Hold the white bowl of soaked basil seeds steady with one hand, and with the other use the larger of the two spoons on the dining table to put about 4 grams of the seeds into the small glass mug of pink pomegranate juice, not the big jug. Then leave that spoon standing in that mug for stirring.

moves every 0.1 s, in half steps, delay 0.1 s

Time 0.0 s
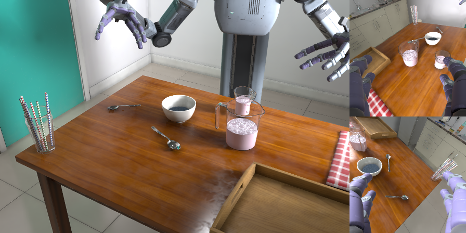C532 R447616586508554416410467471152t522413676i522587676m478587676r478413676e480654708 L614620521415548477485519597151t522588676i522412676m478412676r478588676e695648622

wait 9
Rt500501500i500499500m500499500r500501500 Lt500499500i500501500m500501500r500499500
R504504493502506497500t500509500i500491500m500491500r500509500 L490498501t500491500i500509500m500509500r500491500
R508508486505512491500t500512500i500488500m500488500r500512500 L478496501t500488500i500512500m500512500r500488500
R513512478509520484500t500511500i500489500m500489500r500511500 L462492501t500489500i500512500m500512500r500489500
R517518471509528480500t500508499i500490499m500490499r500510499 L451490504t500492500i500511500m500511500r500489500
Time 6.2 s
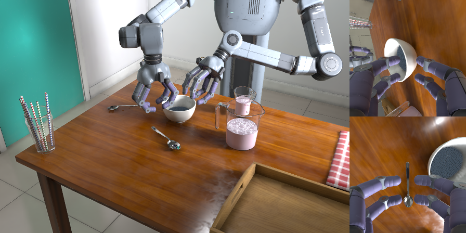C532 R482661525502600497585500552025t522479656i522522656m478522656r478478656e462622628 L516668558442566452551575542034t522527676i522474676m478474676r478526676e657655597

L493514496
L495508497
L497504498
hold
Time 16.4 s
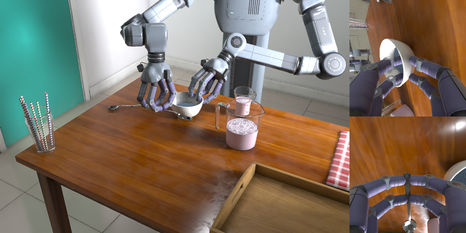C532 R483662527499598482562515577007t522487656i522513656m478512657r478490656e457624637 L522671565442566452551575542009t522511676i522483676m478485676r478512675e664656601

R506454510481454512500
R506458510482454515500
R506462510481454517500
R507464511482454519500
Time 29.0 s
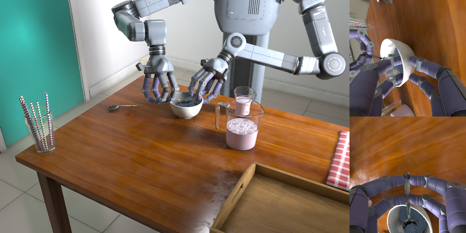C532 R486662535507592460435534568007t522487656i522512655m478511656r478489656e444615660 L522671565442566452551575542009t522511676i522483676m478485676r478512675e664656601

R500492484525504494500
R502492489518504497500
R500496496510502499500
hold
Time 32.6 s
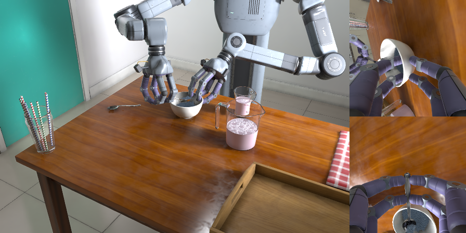C532 R485661531504596473437524574007t522487655i522513656m478511656r478489656e448616648 L522671565442566452551575542009t522511676i522483676m478485676r478512675e664656601

R503498502505500491500
hold
hold
hold
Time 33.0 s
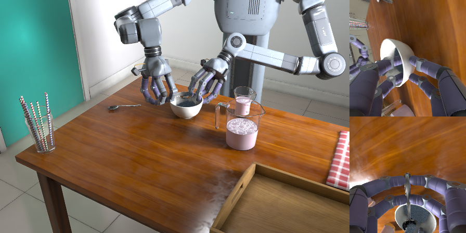C532 R486661532511597478439524575007t522487655i522513656m478511656r478489656e449617647 L522671565442566452551575542009t522511676i522483676m478485676r478512675e664656601

hold
hold
R500496500495500504500
R500492500489498510500t500503499i500496498m500495496r500503499
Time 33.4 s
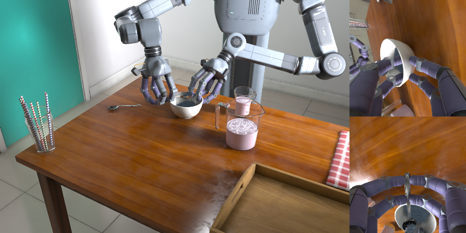C532 R486661532511597477439524575007t522487655i522513656m478511656r478489656e449617647 L522671565442566452551575542009t522511676i522483676m478485676r478512675e664656601

R501486503482496515500
R501482503477496519500
R502480504474496520500
R502480504474496520500
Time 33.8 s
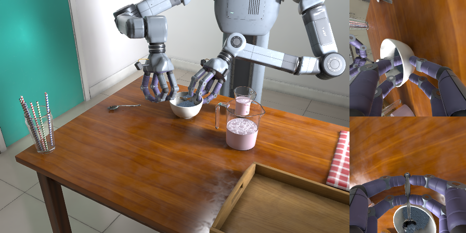C532 R485657532500593464434527570007t522487655i522513656m478511656r478489656e446615653 L522671565442566452551575542009t522511676i522483676m478485676r478512675e664656601

R506484506473496521500
R509490508475494522500
R513496510478496522500
R514500511479496520500
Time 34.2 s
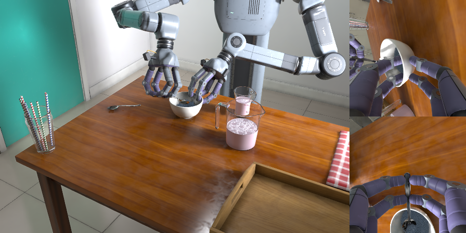C532 R486655532488585448428529563007t522487655i522513656m478511656r478489656e443613659 L522671565442566452551575542009t522511676i522483676m478485676r478512675e664656601

R512506512484496516500
R509510512489498507500
R504514509496498500500
R500514507503498495500
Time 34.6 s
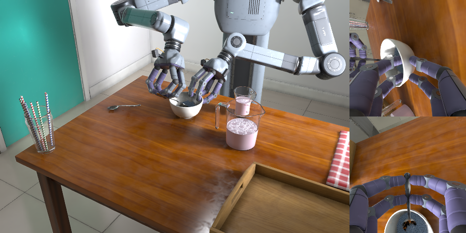C532 R489656535481576437423528557007t522487655i522513656m478511656r478489656e442611665 L522671565442566452551575542009t522511676i522483676m478485676r478512675e664656601

R495512501508500491500
R491512499513502487500
R490510494517502482500
R487508490519502479500
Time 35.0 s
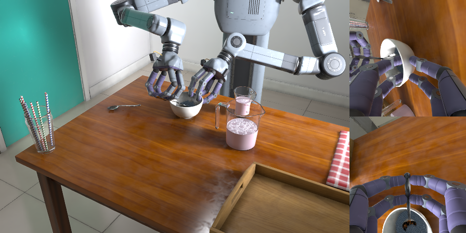C532 R488658535486580441425530559007t522487655i522513656m478511656r478489656e442611665 L522671565442566452551575542009t522511676i522483676m478485676r478512675e664656601

R489510487522502478500
R489510487524504479500
R494508487526504480500
R495506488527504481500
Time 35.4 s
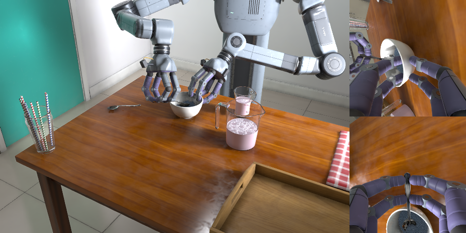C532 R485661533499591458432531567007t522487655i522513656m478511656r478489656e445615656 L522671565442566452551575542009t522511676i522483676m478485676r478512675e664656601

R498502492530504485500
R500496496529504487500
R504494498524504491500
R504494500517502494500t500502499i500495497
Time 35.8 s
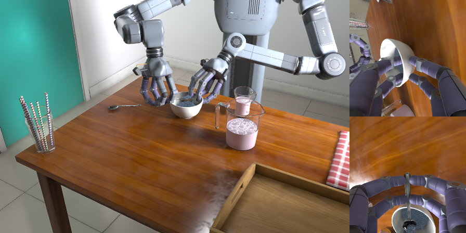C532 R485662532509597477437523574007t522487655i522513656m478511656r478489656e449616646 L522671565442566452551575542009t522511676i522483676m478485676r478512675e664656601

hold
hold
hold
hold
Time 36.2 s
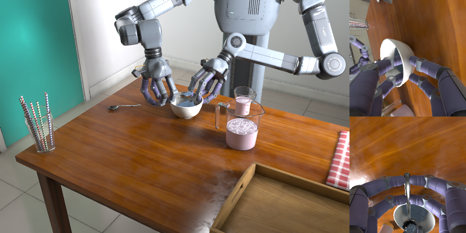C532 R486661532511598483438520576007t522487655i522513656m478511656r478489656e450616644 L522671565442566452551575542009t522511676i522483676m478485676r478512675e664656601

hold
hold
R500494500495500504500
R500490500489500507500
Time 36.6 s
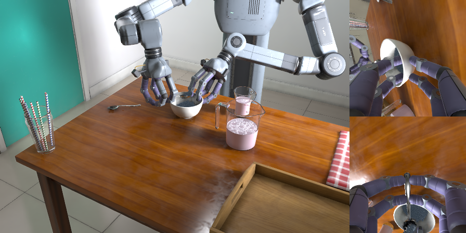C532 R486661532511598483438520576007t522487655i522513656m478511656r478489656e450616644 L522671565442566452551575542009t522511676i522483676m478485676r478512675e664656601

R501486503481498512500
R500482504476498516500
R500480504474498517500
R501480503473496519500
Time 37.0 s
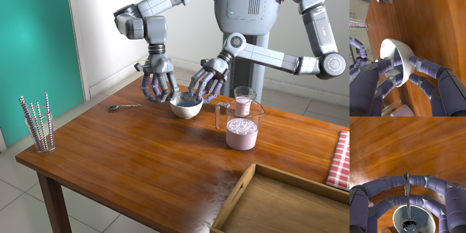C532 R485658532501595468435525572007t522487655i522513656m478511656r478489656e446614651 L522671565442566452551575542009t522511676i522483676m478485676r478512675e664656601

R504482505473496519500
R508486507473496519500
R509490508474498520500
R513496510478498522500
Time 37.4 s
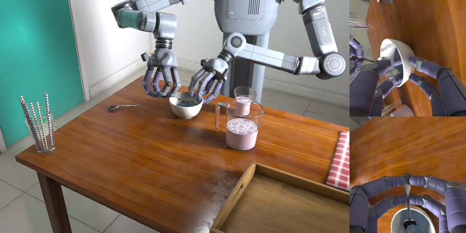C532 R486654532489585449429529564007t522487655i522513656m478511656r478489656e443611659 L522671565442566452551575542009t522511676i522483676m478485676r478512675e664656601

R514502511482496519500
R512506512485496514500
R507512511491498507500
R506516510
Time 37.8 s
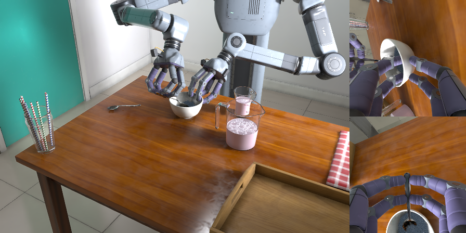C532 R488654534480576438424528559007t522487655i522513656m478511656r478489656e442611663 L522671565442566452551575542009t522511676i522483676m478485676r478512675e664656601

R499516509499500497500
R498514508504500493500
R494512506509500489500
R494510503513500487500
